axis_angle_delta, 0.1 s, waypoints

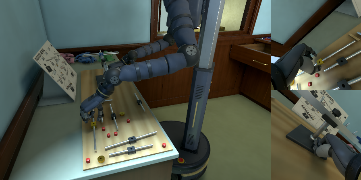R 473 165 790, 26 24 -93, 71 60 35, 0, tips 34 68 98, 20 42 63, 5 40 64, -10 37 58, -22 37 55. L 267 647 827, 0 0 -100, -78 -62 0, 22, tips 15 -21 124, 15 -73 125, 6 -44 75, -10 -40 66, -21 -39 59. Base. Camera -166 1140 1298, 37 -80 -46, -91 -42 -1

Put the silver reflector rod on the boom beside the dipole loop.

right position: 0.0 -0.4 -1.5; rotation: -0.94 0.09 -0.33 1.5; thumb: -0.1 -0.8 0.7; index: 0.0 -0.1 0.1; middle: 0.0 0.0 0.0; ring: 0.0 0.0 0.1; little: 0.0 0.0 0.1
left position: 0.2 0.1 -1.1; rotation: 0.03 -0.08 -1.00 0.9; gripper: 2.2; thumb: 0.1 0.0 0.0; index: 0.0 0.1 0.0; middle: 0.0 0.1 0.0; ring: 0.0 0.0 0.0; little: 0.0 0.0 0.0
base: 0.0 0.0 0.0
